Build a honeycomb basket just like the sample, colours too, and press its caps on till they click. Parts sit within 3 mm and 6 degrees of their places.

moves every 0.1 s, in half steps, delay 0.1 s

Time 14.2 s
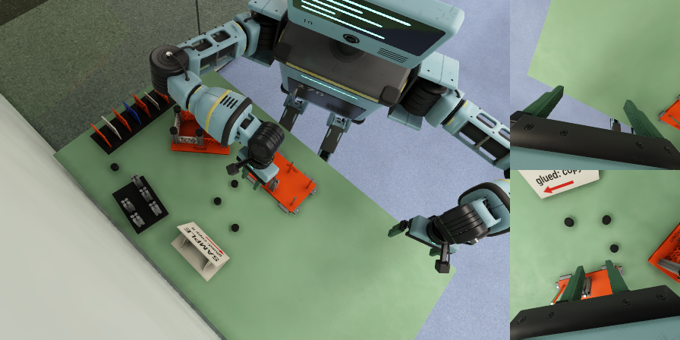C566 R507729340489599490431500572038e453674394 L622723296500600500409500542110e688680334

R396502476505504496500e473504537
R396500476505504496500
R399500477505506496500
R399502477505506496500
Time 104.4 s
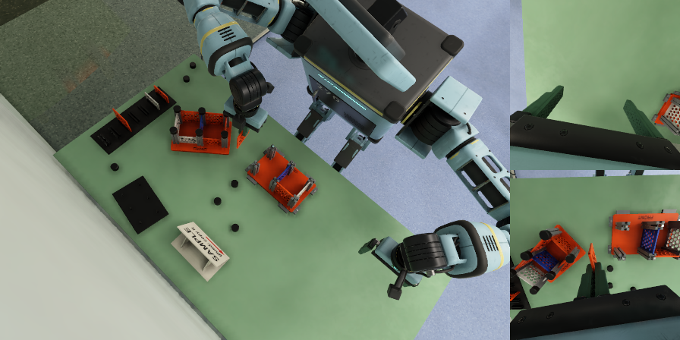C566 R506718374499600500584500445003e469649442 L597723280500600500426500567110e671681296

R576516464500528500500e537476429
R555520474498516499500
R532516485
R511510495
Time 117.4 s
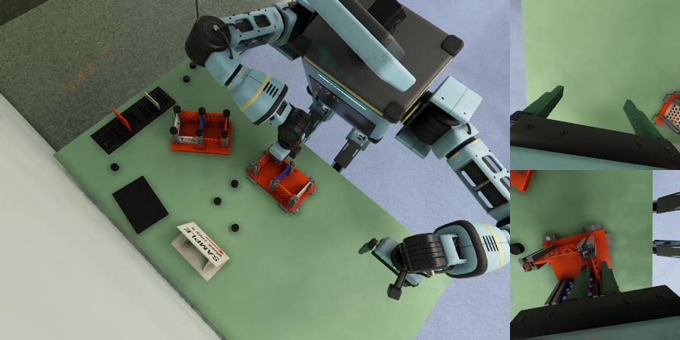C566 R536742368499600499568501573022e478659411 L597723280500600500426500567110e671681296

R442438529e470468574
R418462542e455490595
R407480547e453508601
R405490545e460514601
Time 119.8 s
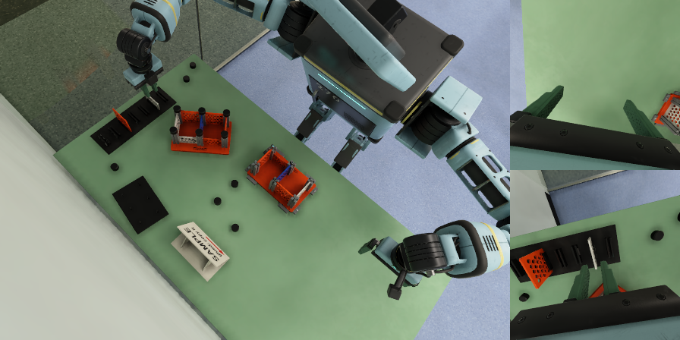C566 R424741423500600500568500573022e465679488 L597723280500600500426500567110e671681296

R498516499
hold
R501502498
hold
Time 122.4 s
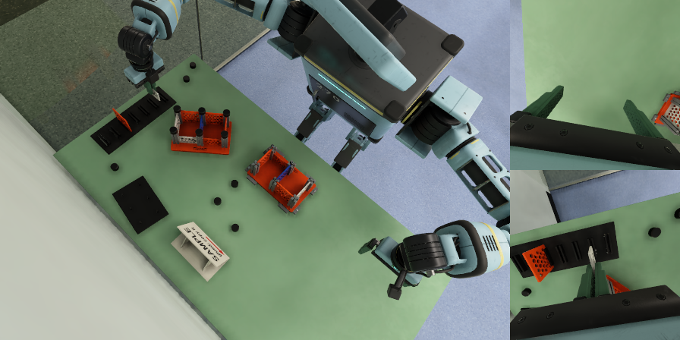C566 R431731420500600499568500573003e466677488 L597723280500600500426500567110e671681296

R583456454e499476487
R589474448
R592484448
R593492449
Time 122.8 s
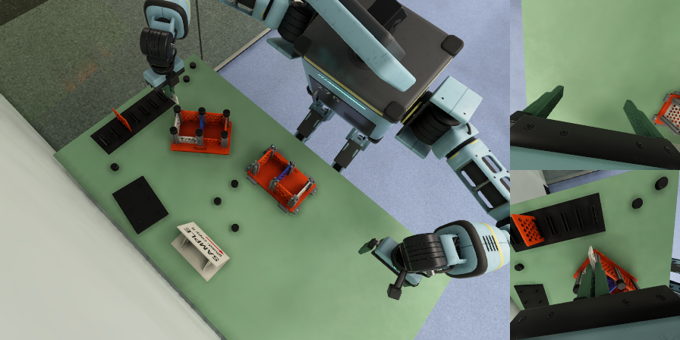C566 R450724409500600500568500573003e465672484 L597723280500600500426500567110e671681296

R593498449e492476461
R595500447e492472454
R595500447e492472442
R595500447e493474438
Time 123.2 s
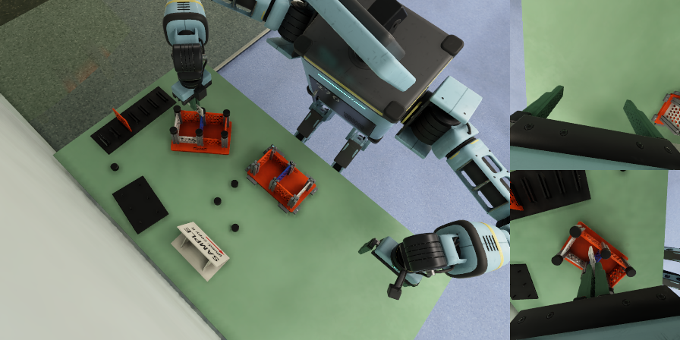C566 R471724398500600500568500573003e463666474 L597723280500600500426500567110e671681296

R595500447e496472430
R593500449e500470423
R593500449e503472418
R595500447e509470413
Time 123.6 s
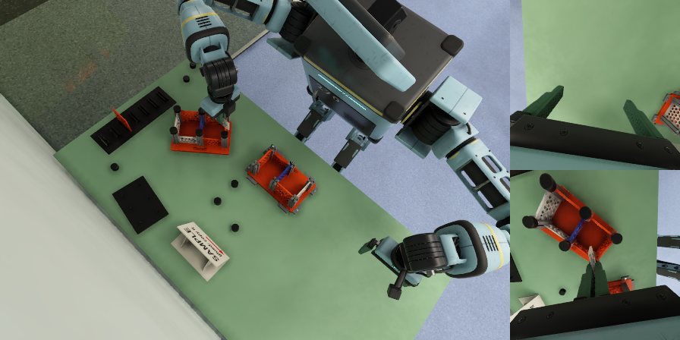C566 R492723386500600500568500573003e463660457 L597723280500600500426500567110e671681296

R595500447
R595498447
R593500449
R593500449e538476405
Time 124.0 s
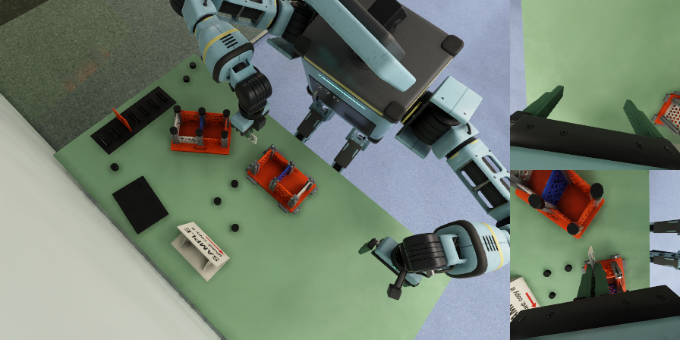C566 R513723375500600500568500573003e468655436 L597723280500600500426500567110e671681296

R595500447e544476407
R595500447e552482407
R593504449
R593510449
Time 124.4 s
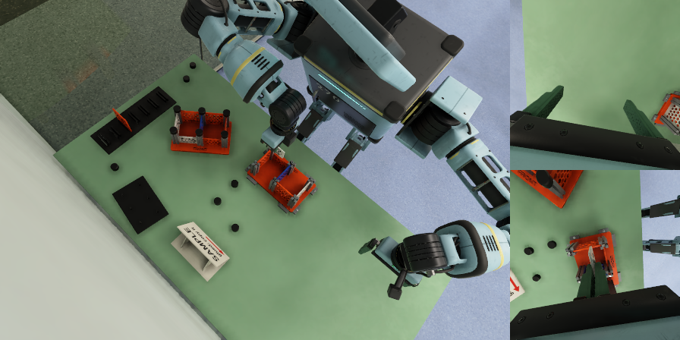C566 R533724363500600500568500573003e480651415 L597723280500600500426500567110e671681296

R591514450497500501500
R575518459
R552522472
R529520485e524506475
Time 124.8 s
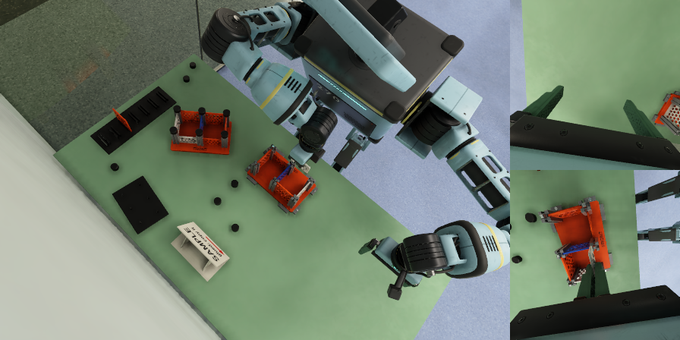C566 R550728354499600500568501573003e492652400 L597723280500600500426500567110e671681296

R509512494e511500491
hold
hold
hold
hold
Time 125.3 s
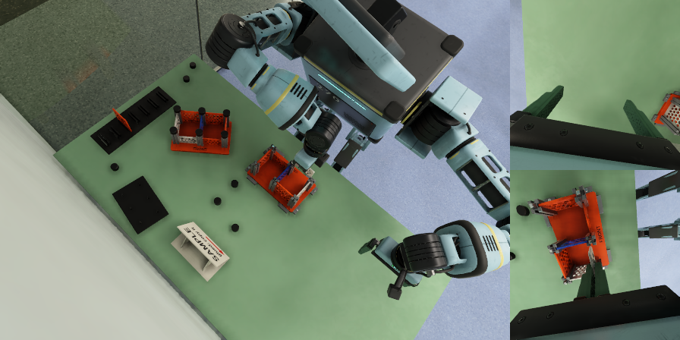C566 R551729353499600499568501573003e493652398 L597723280500600500426500567110e671681296

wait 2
R502514501
R502526501501500498500
R502524501
R500520500
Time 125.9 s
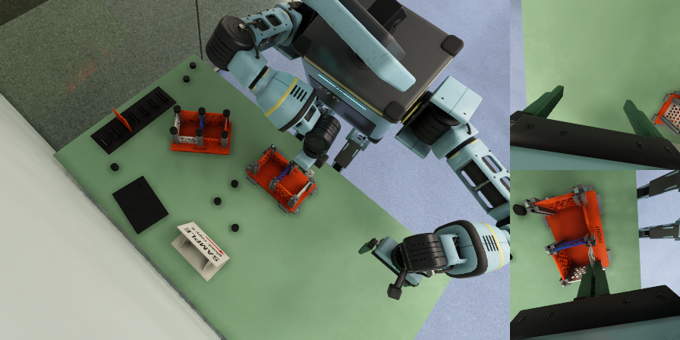C566 R551732354500600499568501573003e493654398 L597723280500600500426500567110e671681296

R500528500
R502542501
R500554500
R499560502
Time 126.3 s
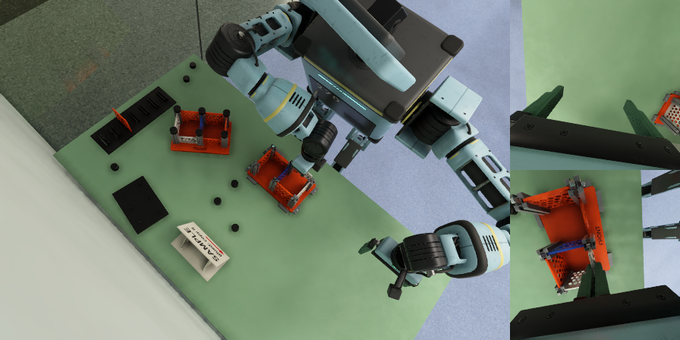C566 R551740353500600500568500573003e493659395 L597723280500600500426500567110e671681296

R500554500
R502544501e508514488
R500524500e507506493
R500506500
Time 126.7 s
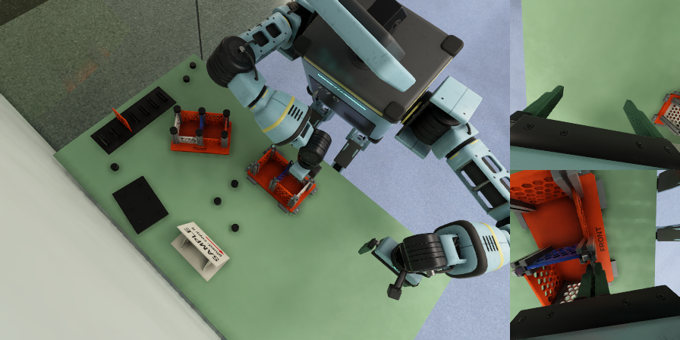C566 R551751354500600500568500573003e494663392 L597723280500600500426500567110e671681296

hold
hold
R500502500500500500519
hold
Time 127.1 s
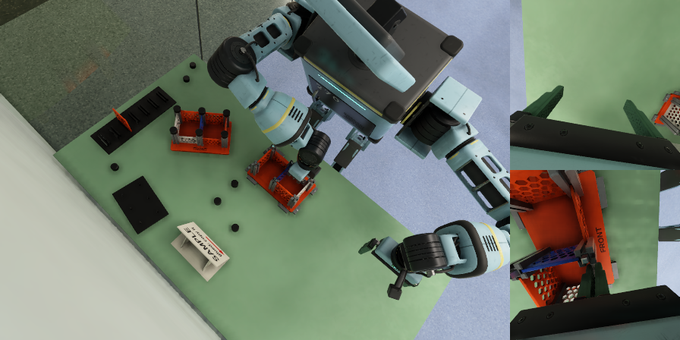C566 R551751353500600500568500573004e494663392 L597723280500600500426500567110e671682296

hold
hold
R500488500
R500468500
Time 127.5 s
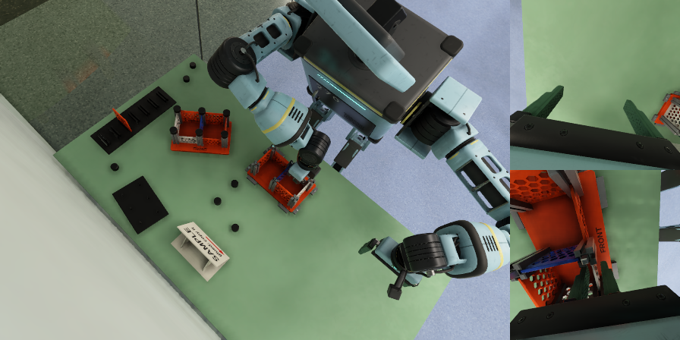C566 R551751354500600500568500573022e494663392 L597723280500600500426500567110e671682296

R497442501
R491420503
R466422509
R432446520
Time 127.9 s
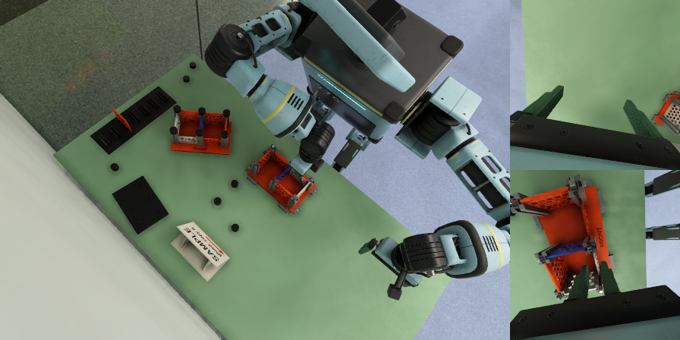C566 R550737354500600499568501573022e492657396 L597723280500600500426500567110e671682296

R409470529
R401484533e441494576
R400490532e447498577
R401494531e451504578
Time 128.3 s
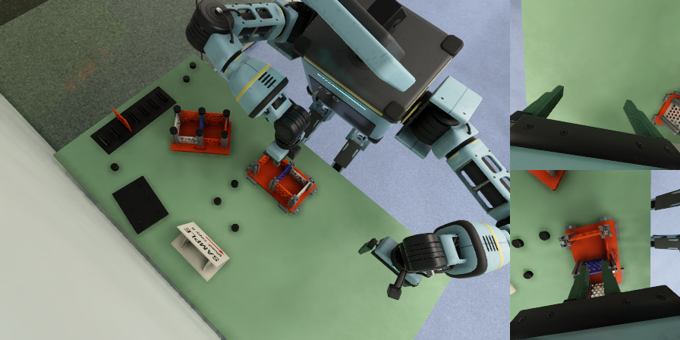C566 R530731360500600499568500573022e480654411 L597723280500600500426500567110e671681296

R400500532502500501500
R398498531
R398500531
R398500531
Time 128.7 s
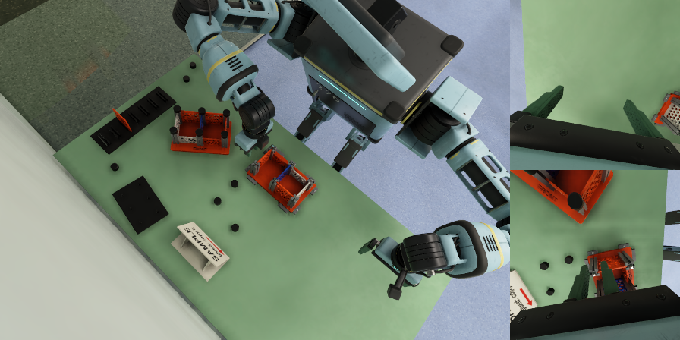C566 R505730368500600500568500573022e467658433 L597723280500600500426500567110e671681296

R400502532e477516571
R400502532e483514566
R401500531e488514559
R401500531
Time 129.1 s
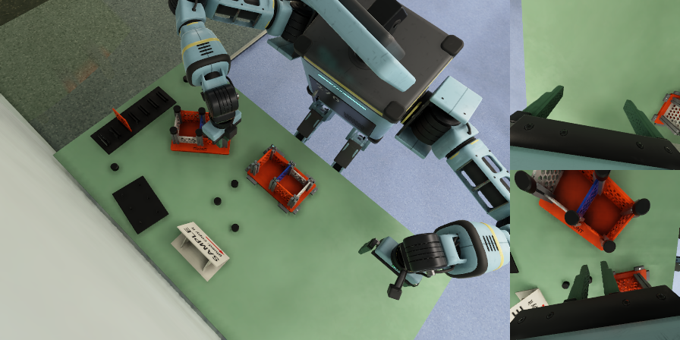C566 R485730374500600500568500573022e464661445 L597723280500600500426500567110e671681296

R400500532
R400500532
R398500531
R398500531e498510528
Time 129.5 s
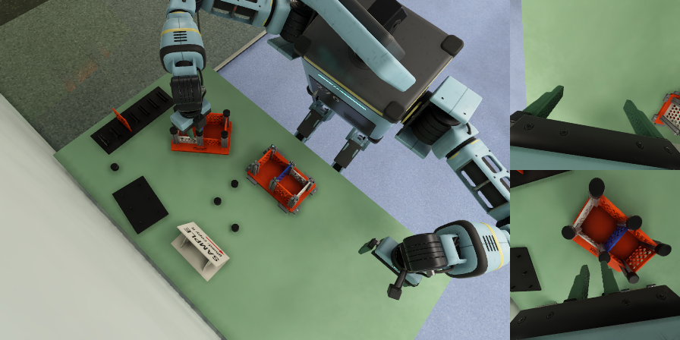C566 R463730381500600499568500573022e462665457 L597723280500600500426500567110e671681296

R400502532e500504522
R401500531e498508513
R401500531
R401502531502500501500
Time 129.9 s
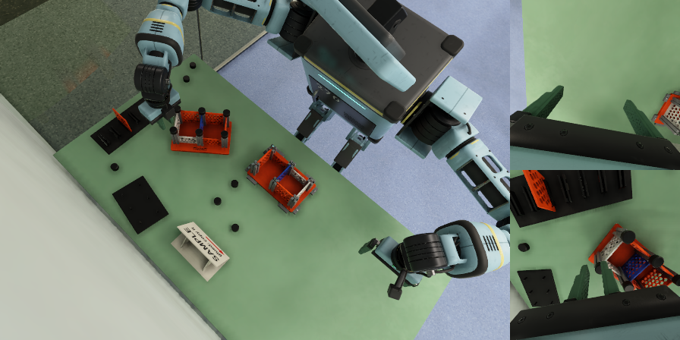C566 R438730389501600500568500573022e461668462 L597723280500600500426500567110e671681296

R400504532
R400504532
R401508531
R404514530
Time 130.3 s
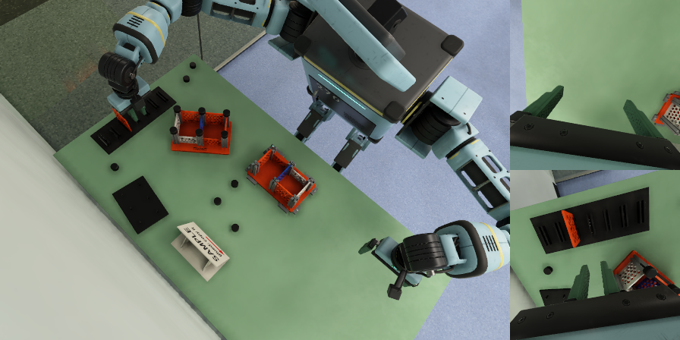C566 R419731396501600500568499573022e461671460 L597723280500600500426500567110e671681296

R420520524
R444524516
R468520508
R487510501
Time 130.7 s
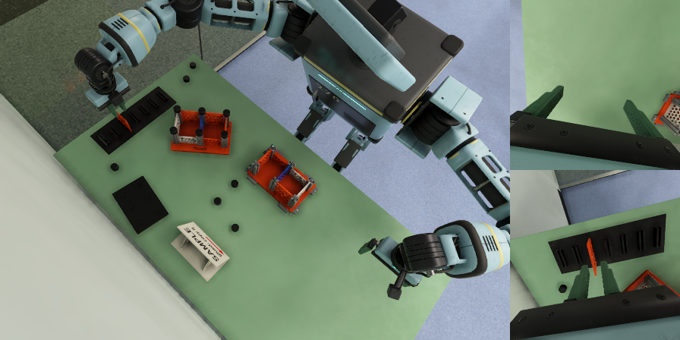C566 R403736401501600500568499573022e460676452 L597723280500600500426500567110e671681296

hold
R501500498
hold
hold
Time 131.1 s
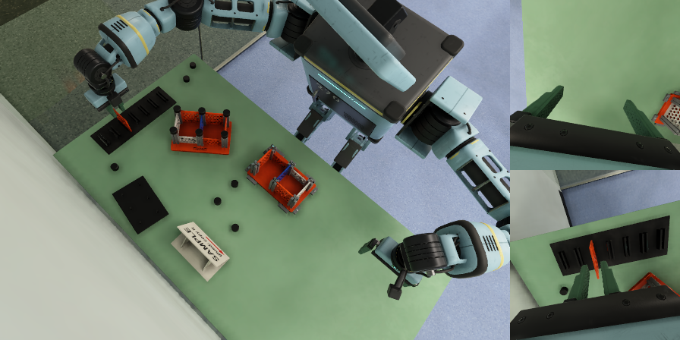C566 R403736401500600500568500573022e460676452 L597723280500600500426500567110e671681296

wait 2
R500518500
R500536500
R500544500
R500538500e499510497
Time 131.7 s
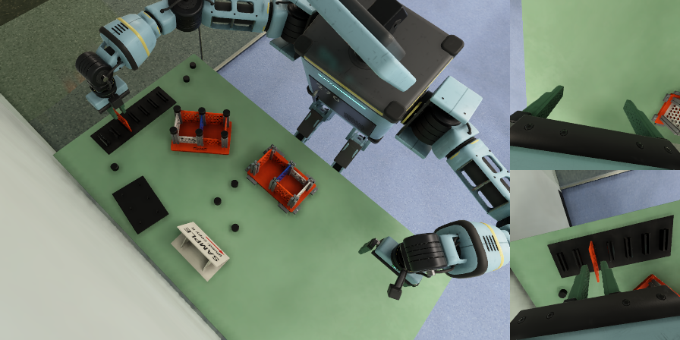C566 R403741401500600500568500573022e459679452 L597723280500600500426500567110e671681296

R500522500
hold
hold
R500500500500500500478
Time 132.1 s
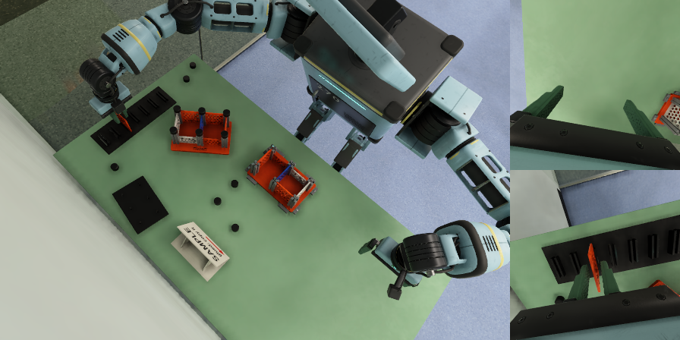C566 R403745401500600500568500573022e459680451 L597723280500600500426500567110e671681296

hold
hold
hold
R500496500
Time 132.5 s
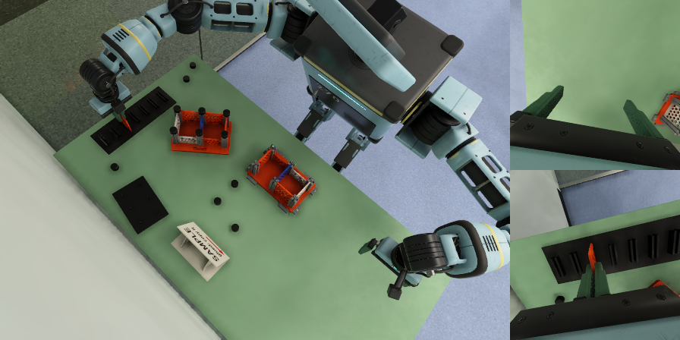C566 R403745400500600500568500573003e459680451 L597723280500600500426500567110e671681296

R500478500
R503454499
R516426494
R533412486
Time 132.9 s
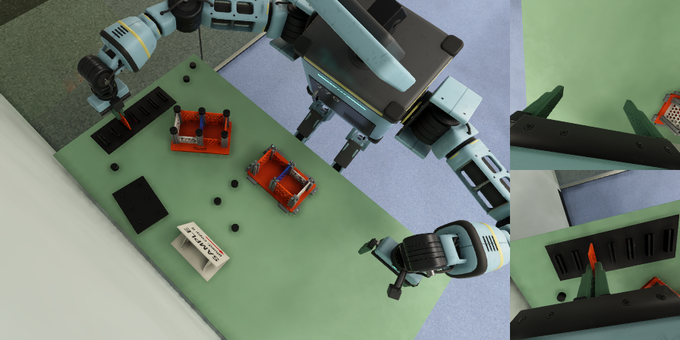C566 R403740400500600500568500573003e459677452 L597723280500600500426500567110e671681296

R559420476
R580440466
R592456462e509466523
R597468461e507470512
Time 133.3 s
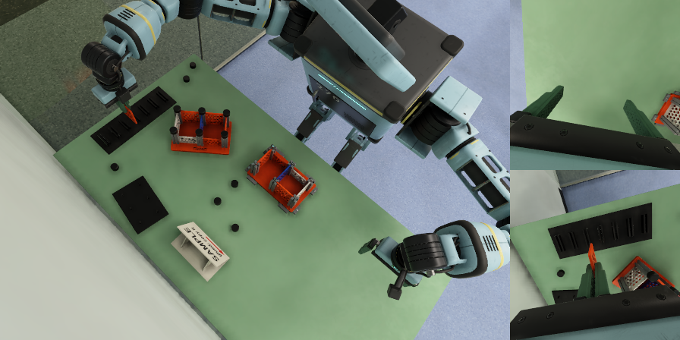C566 R417722394499600500568500573003e461667458 L597723280500600500426500567110e671681296

R601478459e506480509
R602484457e506482502
R602488457e505482492
R604492458e505482484
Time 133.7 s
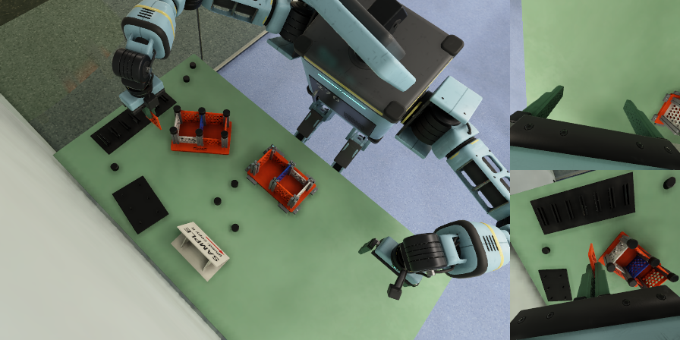C566 R440718386499600500568500573003e463663459 L597723280500600500426500567110e671681296

R604494458e505482477
R604498458e505484470
R602498457498500499500e507482464
R601500459e510478459
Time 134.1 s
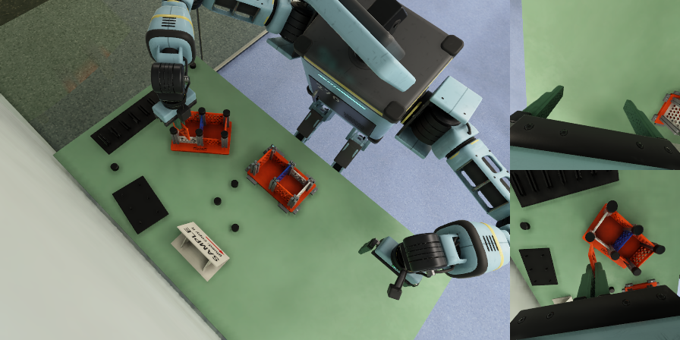C566 R460717378500600500568500573003e463660454 L597723280500600500426500567110e671681296

R603500460
R604502458
R602504457
R601504459
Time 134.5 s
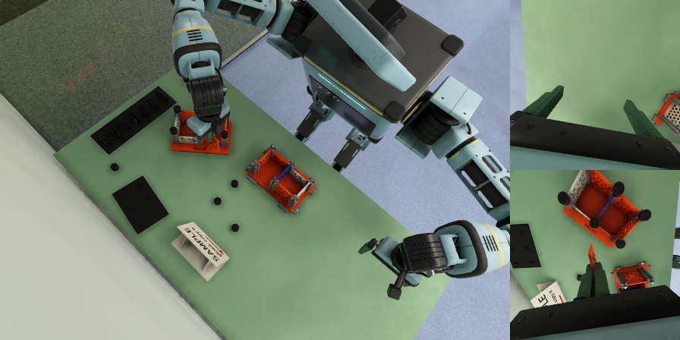C566 R485717367499600500568500573003e467654440 L597723280500600500426500567110e671681296

R603504460e530478433
R603506460e535478429
R601510459e537486426
R595514462e538494427
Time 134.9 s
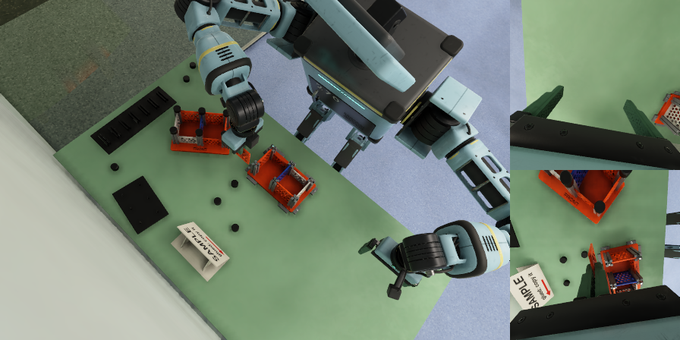C566 R508718358499600500568500573003e475650424 L597723280500600500426500567110e671681296

R572520471e532498444
R548520481
R523512491
R507506497
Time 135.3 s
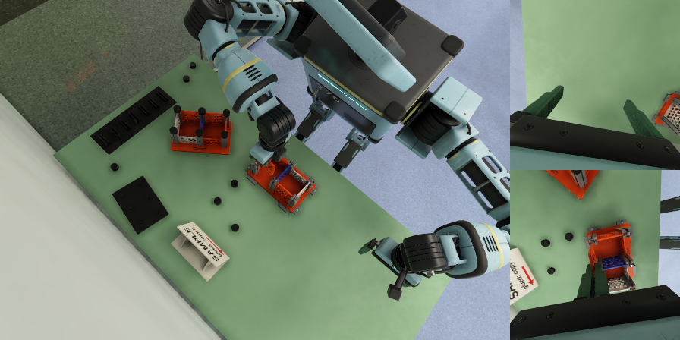C566 R521722353499600500568500573003e480650415 L597723280500600500426500567110e671681296

hold
hold
hold
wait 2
R498514499
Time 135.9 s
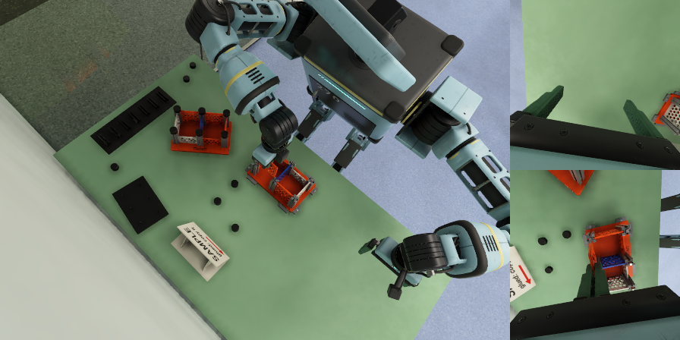C566 R522723353500600500568500573003e480651414 L597723280500600500426500567110e671681296

R500524500498500499500
R500524500
R499518502
R502528501
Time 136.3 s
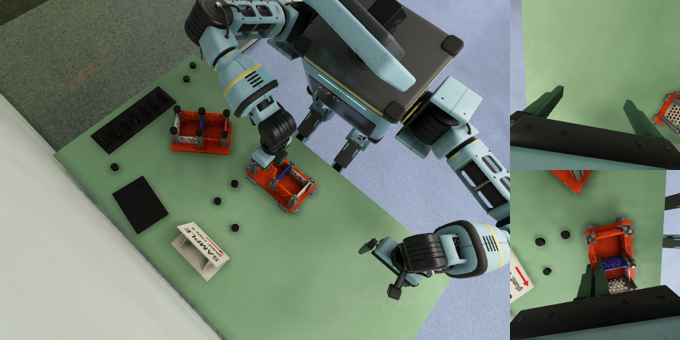C566 R522727352500600499568500573003e479653414 L597723280500600500426500567110e671681296

R502542501
R500554500
R500560500
R500554500e503518485
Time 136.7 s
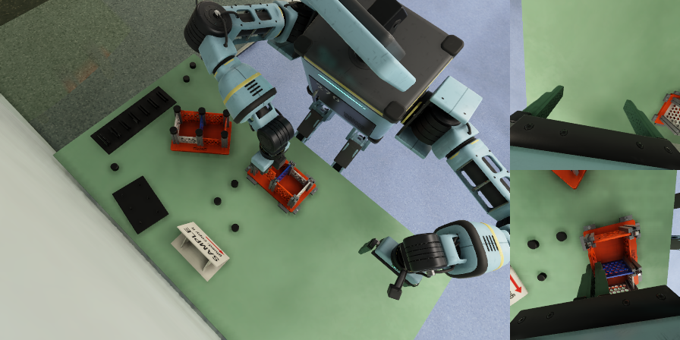C566 R522737353500600499568500573003e478659411 L597723280500600500426500567110e671681296

R500544500e503514488
R500524500e499512494
hold
hold
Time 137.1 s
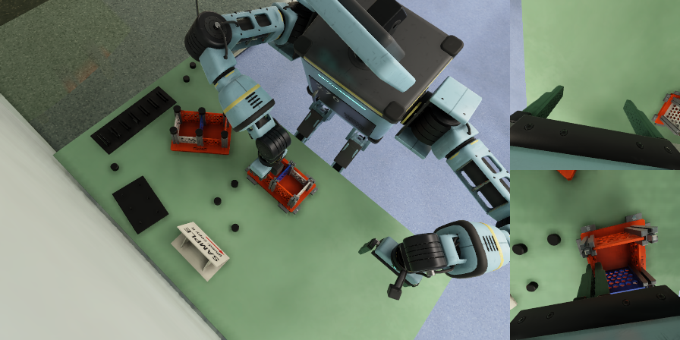C566 R522744353500600499568500573003e479661409 L597723280500600500426500567110e671681296

hold
R500500500500500500535
hold
hold
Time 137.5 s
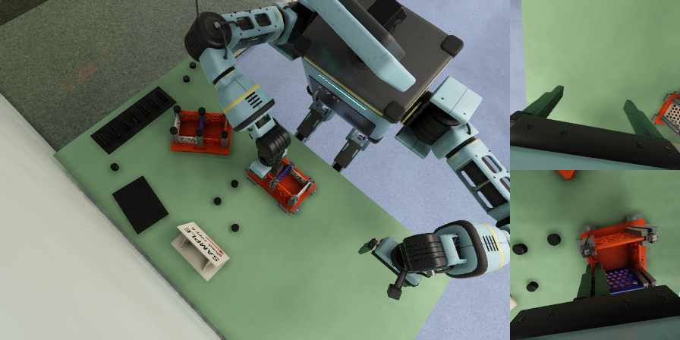C566 R522744353500600499568501573010e478661409 L597723280500600500426500567110e671681296

hold
hold
hold
R500488500500502500500
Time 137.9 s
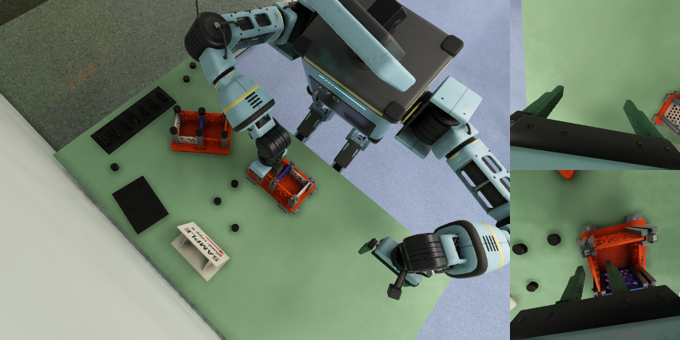C566 R522744353500600499568501573038e478661409 L597723280500600500426500567110e671681296

R498468499500504500500
R480452501498512499500
R447446504495524497500
R420454505493534496500
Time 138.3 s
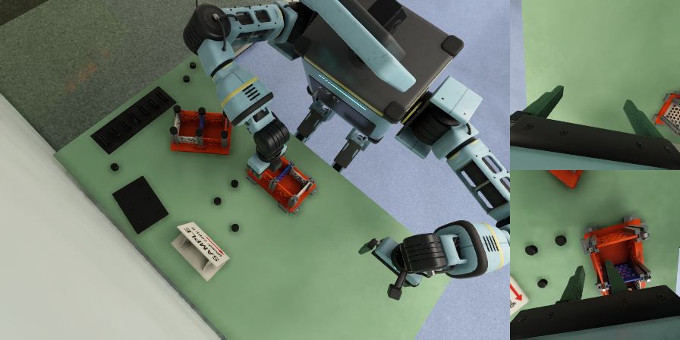C566 R519737353501600498573501568038e478658412 L597723280500600500426500567110e671681296

R403470506493538496500
R397486507493536496500e468506563
R396494506493536496500e472508561
R396498506492536495500e478510552
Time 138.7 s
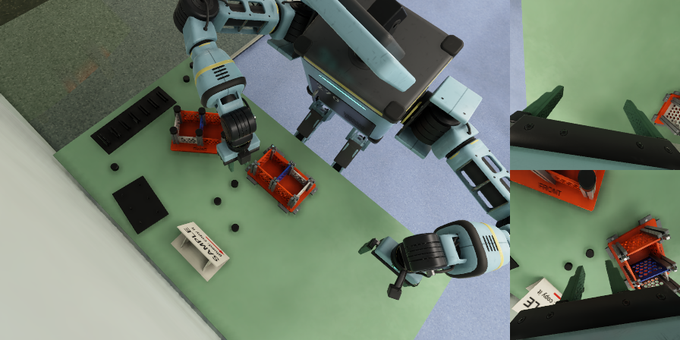C566 R495731354504600491591501542038e469658430 L597723280500600500426500567110e671681296

R396500506492536497500e480514549
R396500506491536499500e482516546
R396500506491538499500e485514541
R396500506491538499500
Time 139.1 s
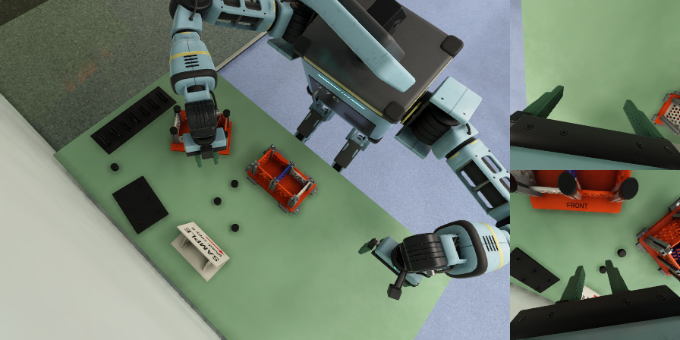C566 R475731355503599484598500519038e465660438 L597723280500600500426500567110e671682296

R396502506493536500500
R395502507492536502500
R393498506491536503500
R393500506492536502500
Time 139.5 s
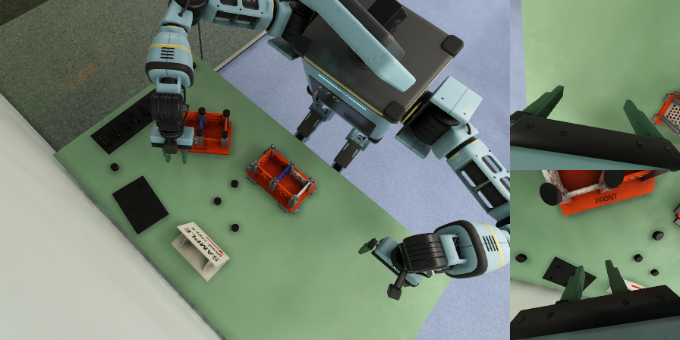C566 R451731357498597478600500491038e463664444 L597723280500600500426500567110e671681296

R393500506492536502500e497512498
R393502506491536503500e499508494
R395504507492536504500
R396512506492536504500
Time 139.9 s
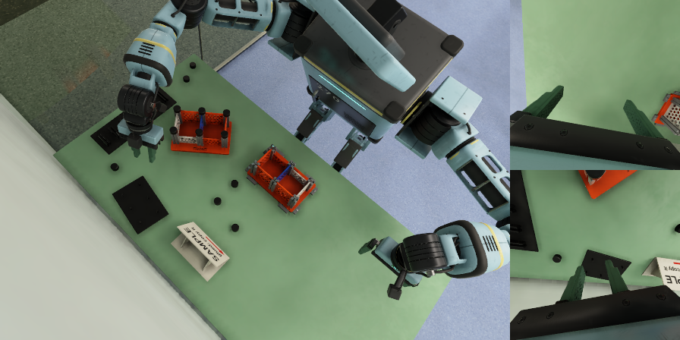C566 R428731358490596473593499464038e462667444 L597723280500600500426500567110e671681296

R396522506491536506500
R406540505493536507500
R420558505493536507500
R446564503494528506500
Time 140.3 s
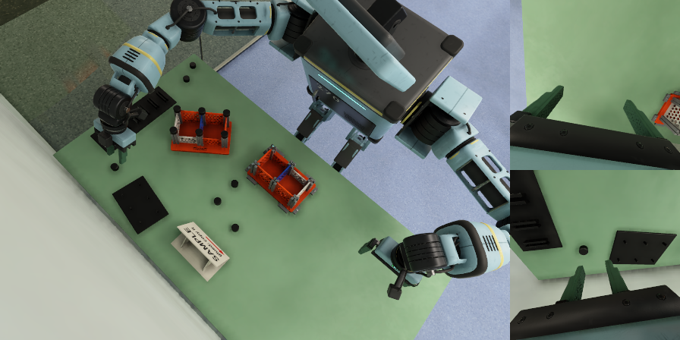C566 R404739360478593472578500437038e462676436 L597723280500600500426500567110e671681296

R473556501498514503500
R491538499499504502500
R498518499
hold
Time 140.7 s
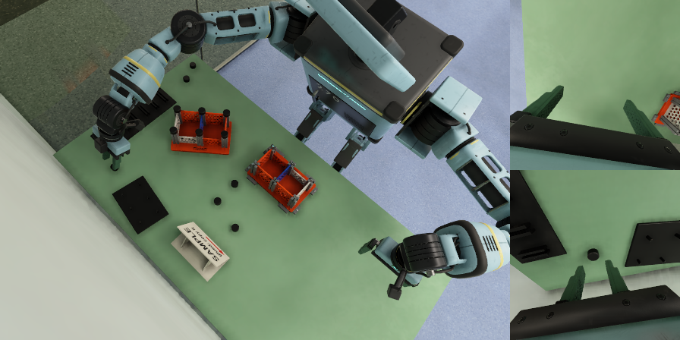C566 R400748360475593472573500432038e462681433 L597723280500600500426500567110e671681296

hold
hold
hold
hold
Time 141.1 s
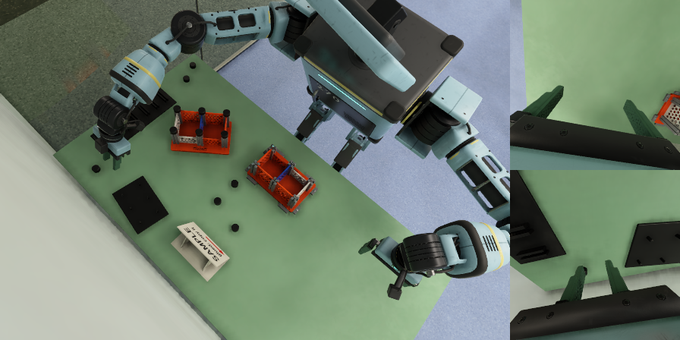C566 R400748360475593472573500432038e462681433 L597723280500600500426500567110e671681296

hold
R483496496492500509500
R464492493483500515500
R453494495478500519500
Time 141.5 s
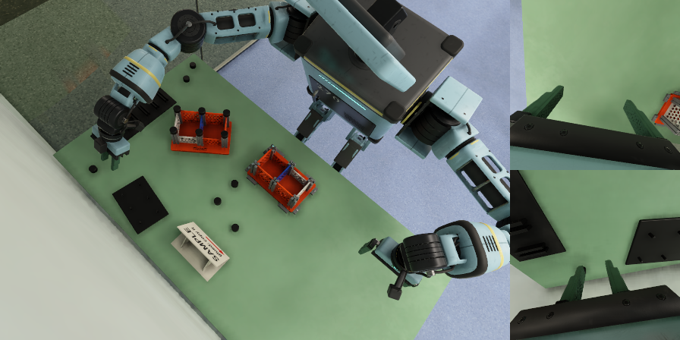C566 R398747360471590468573500432038e462681434 L597723280500600500426500567110e671681296

R451496494476500522500
R457500493478500522500
R464502496483500515500
R478502497490500508500
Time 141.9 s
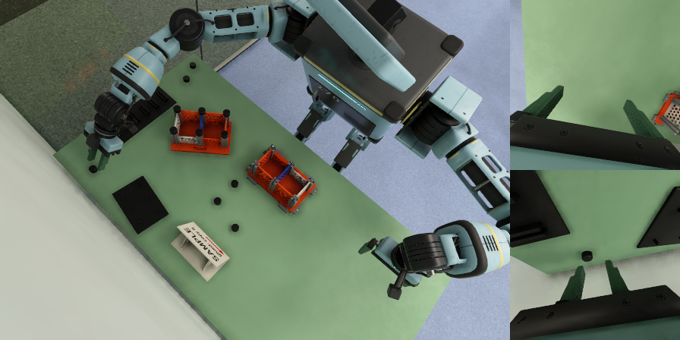C566 R388747358458579455573500432038e461684439 L597723280500600500426500567110e671681296

hold
hold
R501502498
R500502500
hold
